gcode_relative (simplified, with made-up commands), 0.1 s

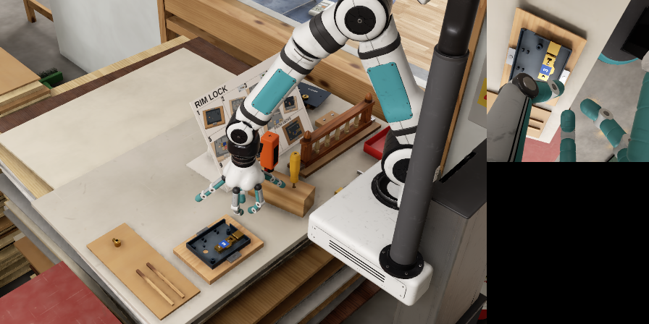R 395 184 185, 0 -1 -100, -85 53 -1, 28, tips 0 -20 147, 111 -36 130, 14 19 146, -13 18 147, -111 -36 131. Base. Camera -429 1007 1303, 54 -54 -64, -71 -71 0

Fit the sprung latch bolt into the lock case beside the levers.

G91 G1 X-5.6 Y-14.9 Z9.2 A0.1 B-0.2 C-7.9 S24.6
M100 (thumb) 0.0 -4.7 1.6
M100 (index) 0.9 0.3 -1.0
M100 (middle) 1.3 2.0 2.1
M100 (ring) -1.5 2.6 1.8
M100 (little) -2.1 0.3 -2.0
